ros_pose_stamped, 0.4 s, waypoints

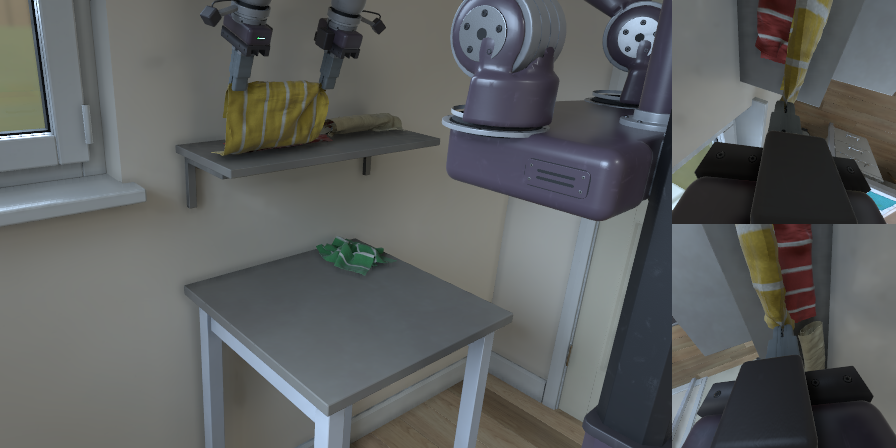R 620 -8 1265, 32 -1 -95, 95 -2 32, 2. L 624 213 1272, 32 0 -95, -95 2 -32, 2. Base. Camera -332 803 1407, 70 -63 -35, -66 -75 5
right_pose: {position: {x: 0.6198, y: -0.0081, z: 1.2651}, orientation: {x: 0.706, y: 0.689, z: 0.114, w: 0.115}}
right_gripper: {position: 0.0024}
left_pose: {position: {x: 0.6236, y: 0.2126, z: 1.2721}, orientation: {x: -0.690, y: 0.706, z: -0.115, w: 0.117}}
left_gripper: {position: 0.0025}
base: {forward: 0.0000, left: 0.0000, turn_left: 0.000}

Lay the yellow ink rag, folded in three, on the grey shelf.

right_pose: {position: {x: 0.6057, y: -0.0090, z: 1.2531}, orientation: {x: 0.708, y: 0.691, z: 0.100, w: 0.107}}
right_gripper: {position: 0.0000}
left_pose: {position: {x: 0.6108, y: 0.2131, z: 1.2621}, orientation: {x: -0.691, y: 0.707, z: -0.104, w: 0.107}}
left_gripper: {position: 0.0012}
base: {forward: -0.0006, left: 0.0000, turn_left: 0.000}
